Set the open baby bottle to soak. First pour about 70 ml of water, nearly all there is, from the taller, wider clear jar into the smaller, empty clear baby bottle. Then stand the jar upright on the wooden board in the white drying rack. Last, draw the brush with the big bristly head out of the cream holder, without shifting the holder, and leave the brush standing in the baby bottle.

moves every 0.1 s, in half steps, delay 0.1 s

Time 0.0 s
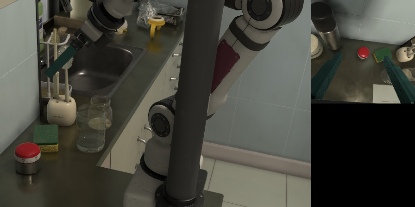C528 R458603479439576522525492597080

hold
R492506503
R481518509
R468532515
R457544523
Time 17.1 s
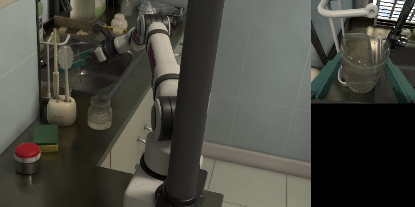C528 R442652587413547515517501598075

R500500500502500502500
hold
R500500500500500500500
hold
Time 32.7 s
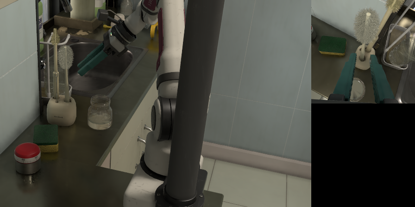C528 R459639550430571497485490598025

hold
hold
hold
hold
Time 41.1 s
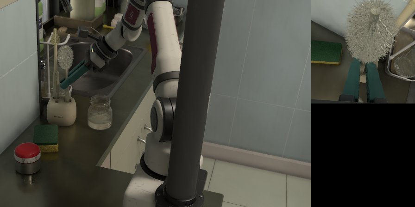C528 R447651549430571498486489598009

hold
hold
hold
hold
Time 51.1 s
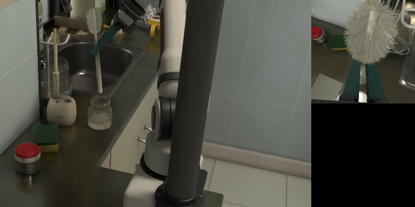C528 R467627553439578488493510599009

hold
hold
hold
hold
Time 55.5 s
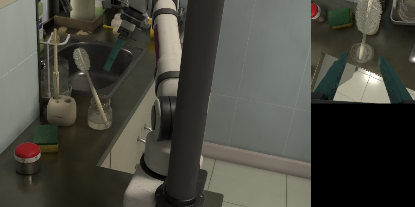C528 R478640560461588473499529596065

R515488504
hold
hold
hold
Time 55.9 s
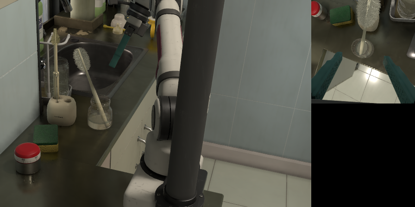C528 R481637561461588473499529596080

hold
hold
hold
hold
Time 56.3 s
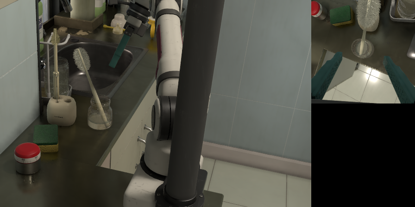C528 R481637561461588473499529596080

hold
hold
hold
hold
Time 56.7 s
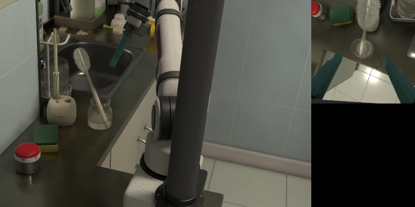C528 R481637561461588473499529596080

hold
hold
hold
hold
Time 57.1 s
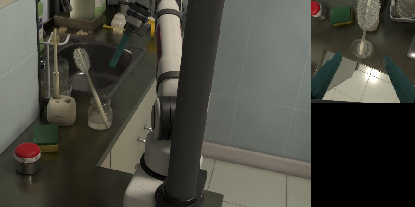C528 R481637561461588473499529596080

hold
hold
hold
hold
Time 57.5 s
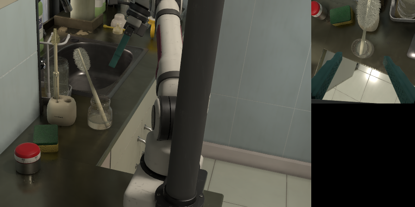C528 R481637561461588473499529596080

hold
hold
hold
hold
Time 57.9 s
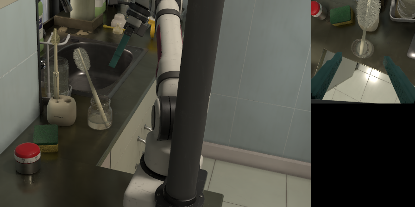C528 R481637561461588473499529596080

hold
hold
hold
hold
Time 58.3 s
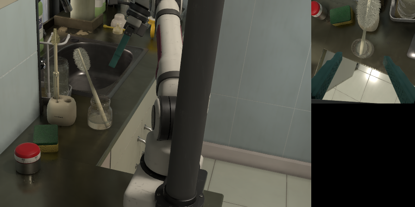C528 R481637561461588473499529596080

hold
hold
hold
hold
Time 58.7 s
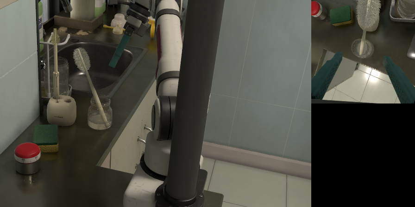C528 R481637561461588473499529596080

hold
hold
hold
hold
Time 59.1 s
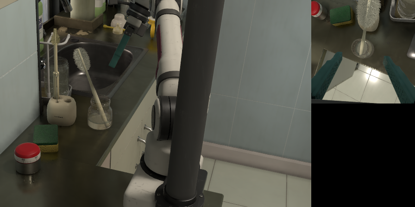C528 R481637561461588473499529596080

hold
hold
hold
hold
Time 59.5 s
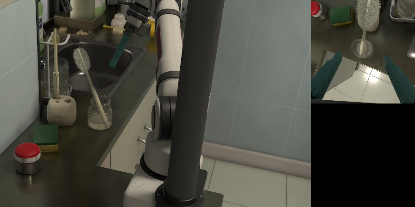C528 R481637561461588473499529596080

hold
hold
hold
hold
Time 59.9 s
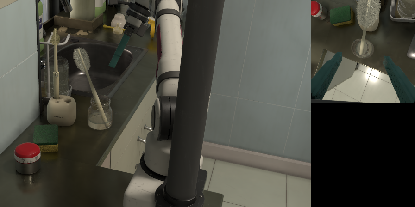C528 R481637561461588473499529596080

hold
hold
hold
hold
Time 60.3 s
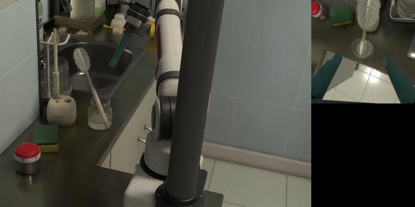C528 R481637561461588473499529596080

hold
hold
hold
hold
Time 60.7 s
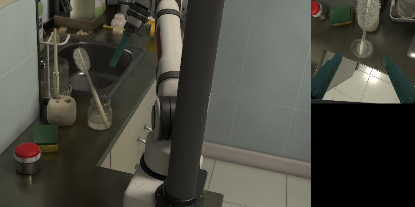C528 R481637561461588473499529596080

hold
hold
hold
hold
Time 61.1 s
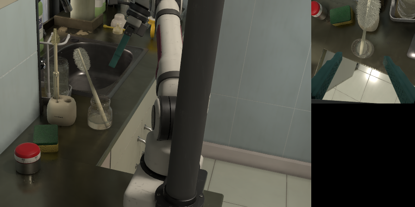C528 R481637561461588473499529596080

hold
hold
hold
hold
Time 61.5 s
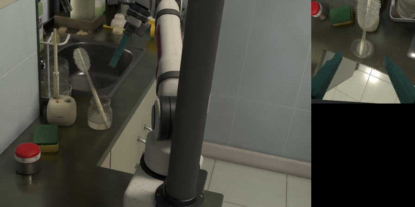C528 R481637561461588473499529596080

hold
hold
hold
hold
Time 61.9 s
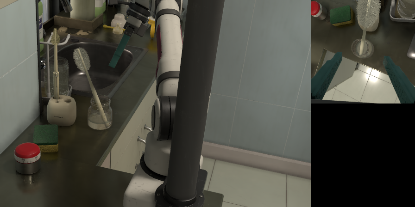C528 R481637561461588473499529596080

hold
hold
hold
hold
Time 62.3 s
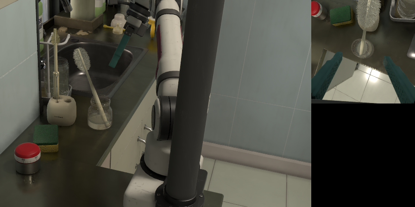C528 R481637561461588473499529596080

hold
hold
hold
hold
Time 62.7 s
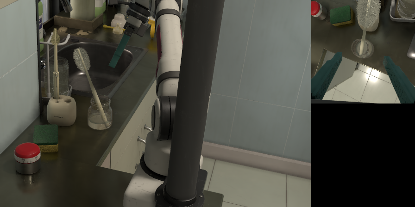C528 R481637561461588473499529596080

hold
hold
hold
hold
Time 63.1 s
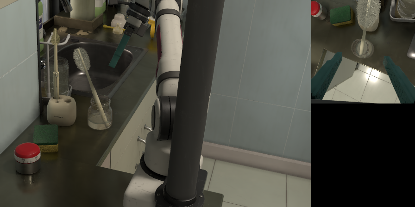C528 R481637561461588473499529596080

hold
hold
hold
hold
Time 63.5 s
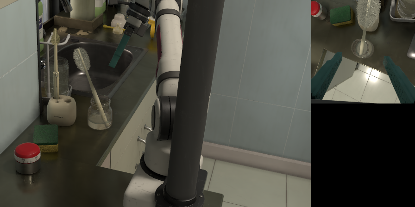C528 R481637561461588473499529596080

done
